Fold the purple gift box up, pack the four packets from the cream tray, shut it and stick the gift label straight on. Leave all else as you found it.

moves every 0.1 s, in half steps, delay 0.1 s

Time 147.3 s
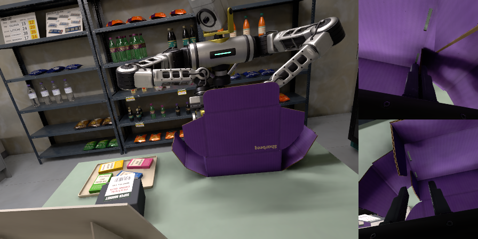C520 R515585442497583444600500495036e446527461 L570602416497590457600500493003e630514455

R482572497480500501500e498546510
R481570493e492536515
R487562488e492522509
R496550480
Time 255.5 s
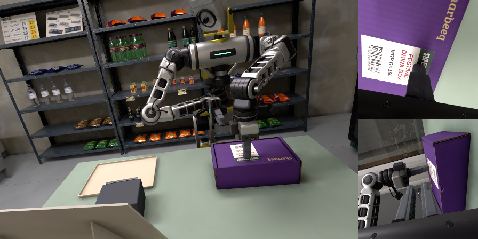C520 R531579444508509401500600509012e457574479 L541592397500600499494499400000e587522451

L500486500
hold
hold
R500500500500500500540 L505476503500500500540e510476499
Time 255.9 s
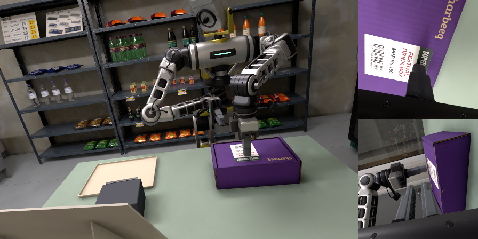C520 R531579444508509401500600509012e457574479 L541590397500600499494499400000e588520451

R500500500500500500540 L513450510500500500540e526452499
R500500500500500500540 L537434529500500500540e567436498
R500500500500500500516 L560432546500500500520e599428505
L567436551
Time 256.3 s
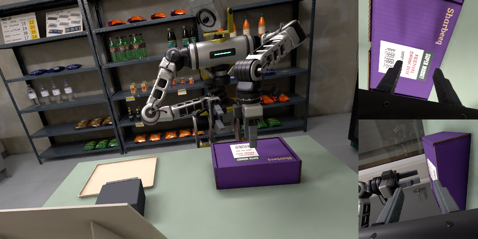C520 R531579444508509401500600509061e457574479 L547579402500600498494498400061e595511450

L560444549
L544460536
L528476521
L513490510
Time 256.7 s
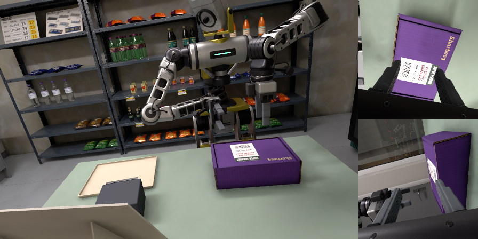C520 R531579444508509401500600509060e457574479 L558568411500600498494498400060e614499454

hold
hold
L500500500
hold
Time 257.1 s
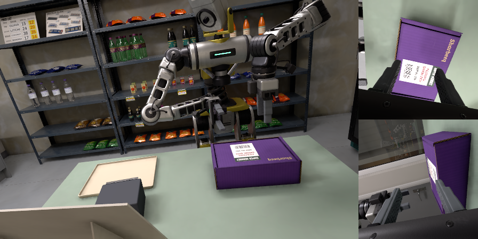C520 R531579444508509401500600509060e457574479 L559567411500600498494498400060e616498455

hold
hold
hold
hold
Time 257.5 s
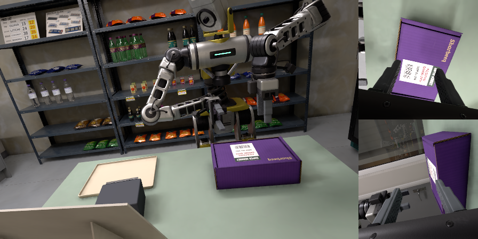C520 R531579444508509401500600509060e457574479 L559567411500600498494498400060e616498455

hold
hold
hold
hold
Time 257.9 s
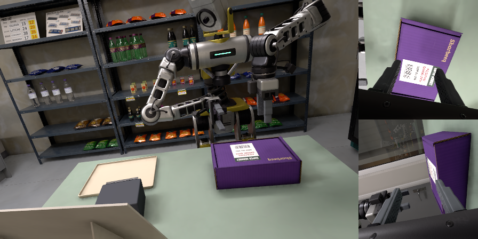C520 R531579444508509401500600509060e457574479 L559567411500600498494498400060e616498455

done
